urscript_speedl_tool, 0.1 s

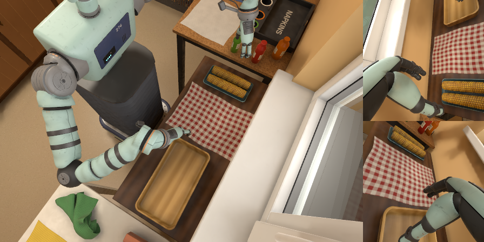R -29 835 232, 0 100 0, 90 0 44, 81, tips 13 -10 103, 18 89 104, 3 90 105. L 215 687 544, 3 98 21, -24 -20 95, 63, tips 13 -3 105, 18 -78 106, 3 -78 105. Base. Camera 984, -1 94 34, 100 1 0

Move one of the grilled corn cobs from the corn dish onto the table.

speedl(in_tool([0.000, 0.000, 0.000, 0.00, 0.00, 0.00]), a=5) # right
rq_move(0) # right
set_thumb([0.000, 0.000, 0.000]) # right
set_index([0.000, 0.000, 0.000]) # right
set_middle([0.000, 0.000, 0.000]) # right
speedl(in_tool([0.015, -0.039, 0.124, -0.22, -0.20, 1.09]), a=5) # left
rq_move(80) # left
set_thumb([-0.001, -0.115, 0.001]) # left
set_index([0.000, 0.074, 0.013]) # left
set_middle([0.000, 0.032, 0.000]) # left
set_base([0.000, 0.000, 0.00])
